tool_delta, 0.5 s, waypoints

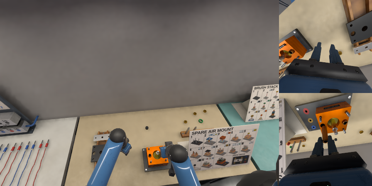R 149 773 259, -4 92 39, -99 0 -11, 19. L -92 818 267, 5 100 3, -84 2 54, 30. Base. Camera 1765, 0 74 67, 100 0 0

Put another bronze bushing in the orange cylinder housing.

R502500503500500500482 L500500500 B500500500
